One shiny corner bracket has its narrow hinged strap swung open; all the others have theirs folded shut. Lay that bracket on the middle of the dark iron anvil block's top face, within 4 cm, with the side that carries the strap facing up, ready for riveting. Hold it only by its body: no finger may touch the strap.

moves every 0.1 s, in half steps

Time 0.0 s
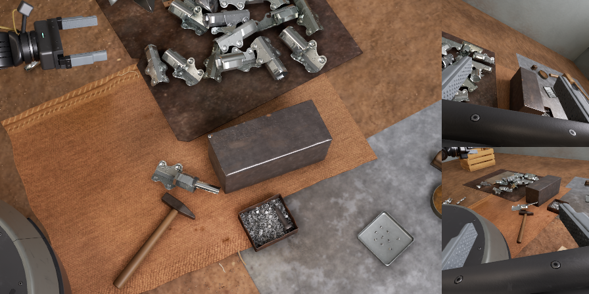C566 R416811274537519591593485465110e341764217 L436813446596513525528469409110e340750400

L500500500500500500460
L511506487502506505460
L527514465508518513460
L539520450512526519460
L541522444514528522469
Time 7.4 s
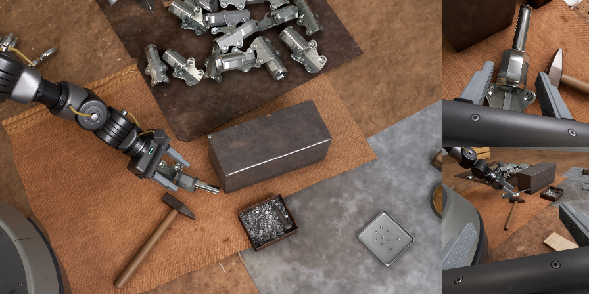C566 R429836270537519591593485465110e344809214 L476894398569566470460501409057e387799416

L522534491e547510474
L517524495502498501500e534508480
hold
L503504499
hold
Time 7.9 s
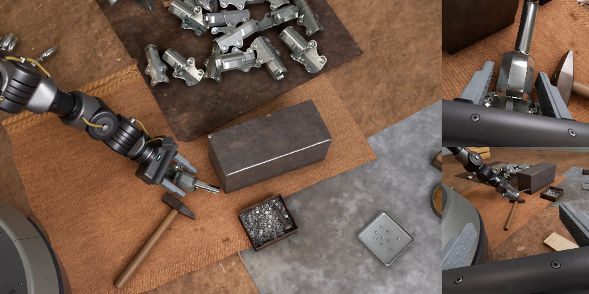C566 R429836270537519591593485465110e344809214 L479899397569567471460501408057e395801412

L499500497500500500460
L498500499500500500460
L500500500500500500460
L500500500
L500500500500500500460
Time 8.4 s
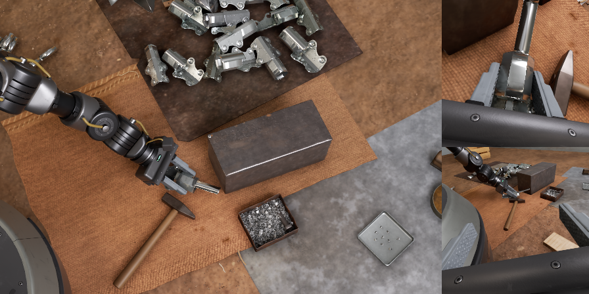C566 R429836270537519591593485465110e344809214 L479900397569567471460501408041e395801412

L500500500500500500490
L500500500500500500490
L500500500500500500490
hold
hold
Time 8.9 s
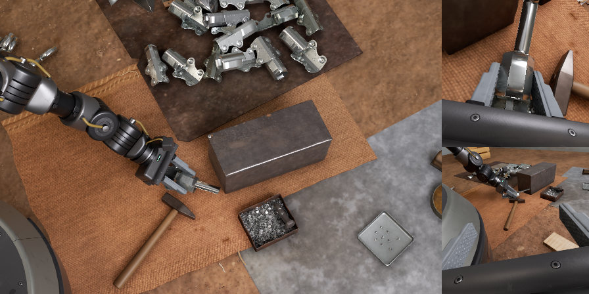C566 R429836270537519591593485465110e344809214 L479900397569567471460501408041e395801412

hold
hold
L494474498499502502500
L488444498
L488414498500496500500
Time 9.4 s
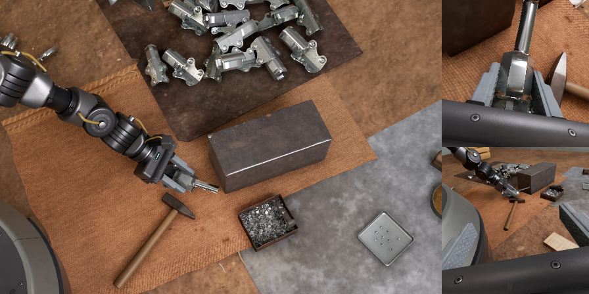C566 R429836270537519591593485465110e344809214 L478895397568567471460501408041e390799417

L494402500498490499500
L507390505498482499500e444466546
L526390511498478499500e463472534
L551398518500476500500e492482523
L575416528501476498500
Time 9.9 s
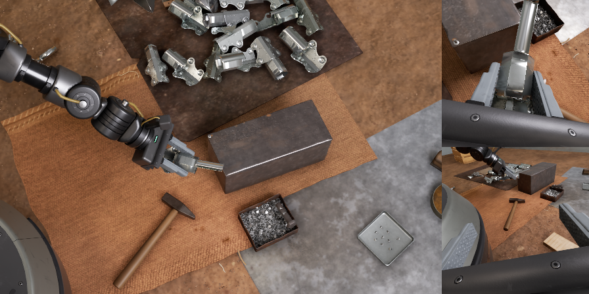C566 R429836270537519591593485465110e344809214 L482869398571567481474500403041e379791428

L594440533501476498500
L606460537500476500500
L611478539500476500500
L613490541500476500500
L607502539500476500500
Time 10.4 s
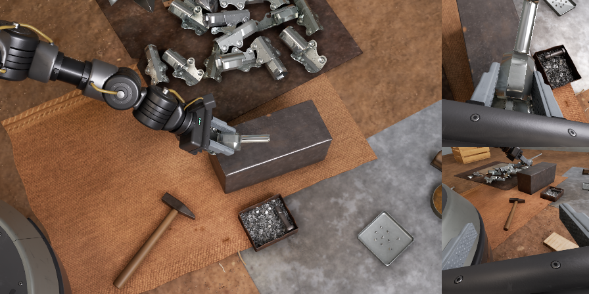C566 R429836270537519591593485465110e344809214 L505860407574567494492500400041e397793424

L605506539500476500500e592514447
L594510533500478500500
L583512529500482500500
L568512524500484500500
L555510519500488500500
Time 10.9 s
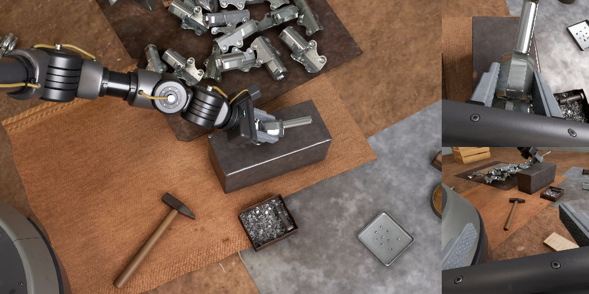C566 R429836270537519591593485465110e344809214 L531862416574567509512500401041e419794412

L532506511500492500500
hold
L500500500
hold
hold
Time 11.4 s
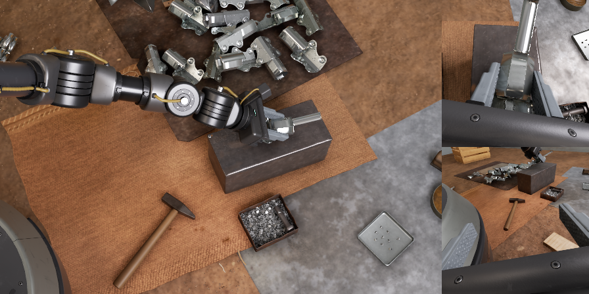C566 R429836270537519591593485465110e344809214 L535863418573567511515500401041e424793409

hold
hold
L500508500
L502518501502500501500
L503522499
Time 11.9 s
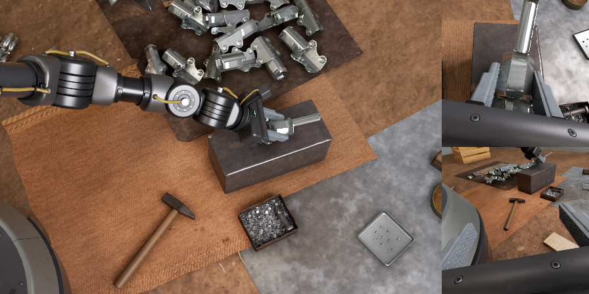C566 R429836270537519591593485465110e344809214 L535864418573567511515500401041e425793408

L500520500
L500516500501498498500
L502512501
hold
hold
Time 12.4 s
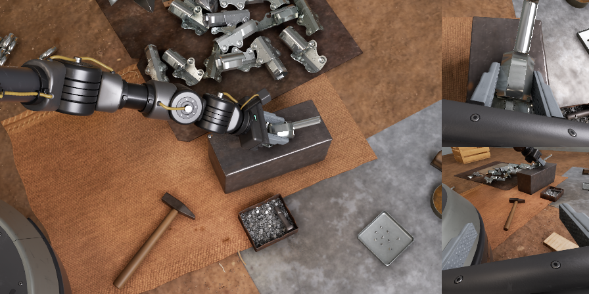C566 R429836270537519591593485465110e344809214 L535868418574566513516501401041e427793406

hold
L498500499
L498500499500500500525
hold
hold
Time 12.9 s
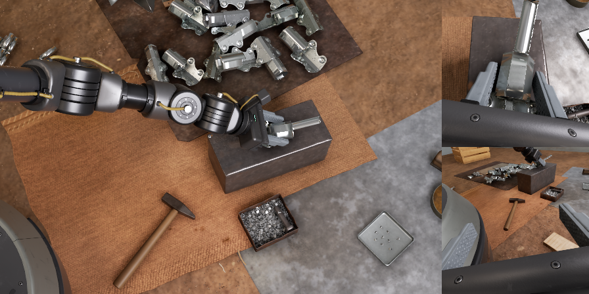C566 R429836270537519591593485465110e344809214 L535868418574566513516501401048e427793406

L500500500
hold
hold
L494488498500500500540
L482466496500500500540
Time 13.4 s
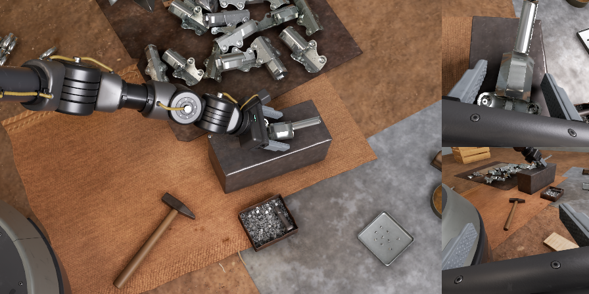C566 R429836270537519591593485465110e344809214 L535868417574566513516501401080e426793406

L465442496500500500530e436508545
L451426494e422504553
L444420491e420498555
L440422490e424492554
L440432490e433490547
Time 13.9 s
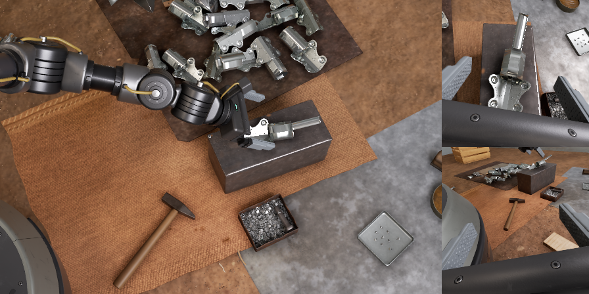C566 R429836270537519591593485465110e345809214 L523850415574566513516501401110e408794419

L444444491e443490537
L458462494
L478480497
hold
hold
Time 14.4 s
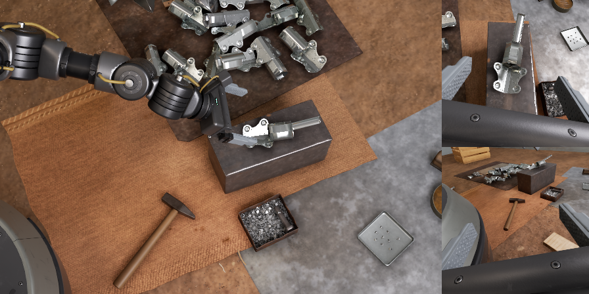C566 R429836270537519591593485465110e344809214 L514842414574566512516501401110e399792425

hold
hold
hold
hold
hold
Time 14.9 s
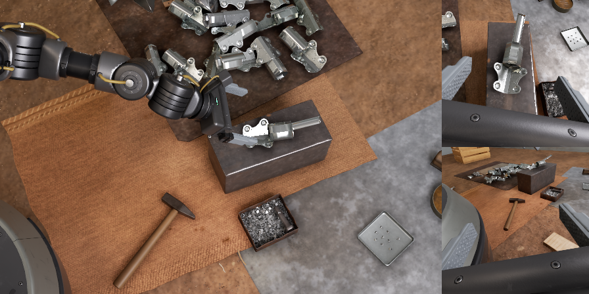C566 R429836270537519591593485465110e344809214 L514842414574566512516501401110e399792424

hold
hold
hold
hold
hold
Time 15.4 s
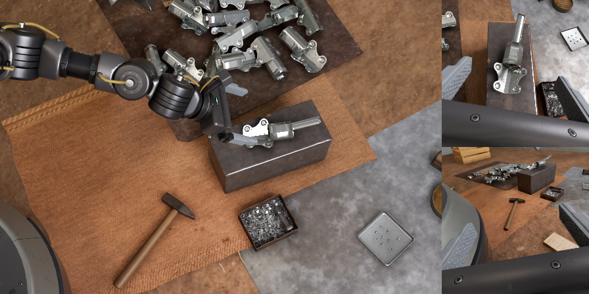C566 R429836270537519591593485465110e344809214 L514842414574566512516501401110e399792424

hold
hold
hold
hold
hold
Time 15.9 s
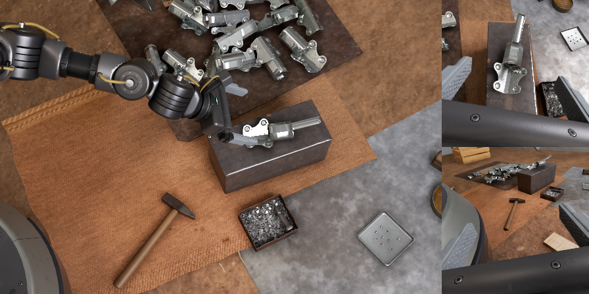C566 R429836270537519591593485465110e344809214 L514842414574566512516501401110e399792424

hold
hold
hold
hold
hold
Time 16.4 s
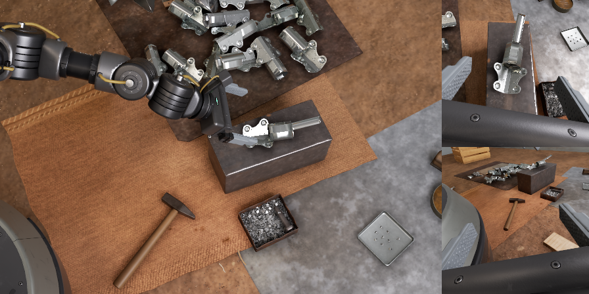C566 R429836270537519591593485465110e344809214 L514842414574566512516501401110e399792424

hold
hold
hold
hold
hold
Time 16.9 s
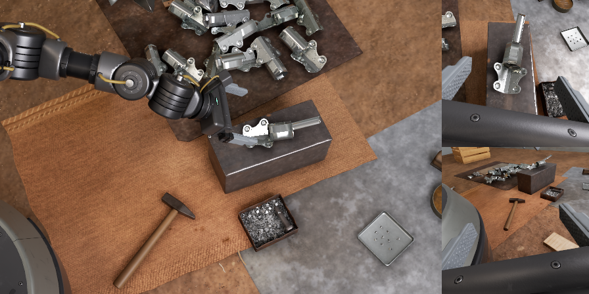C566 R429836270537519591593485465110e344809214 L514842414574566512516501401110e399792424

done
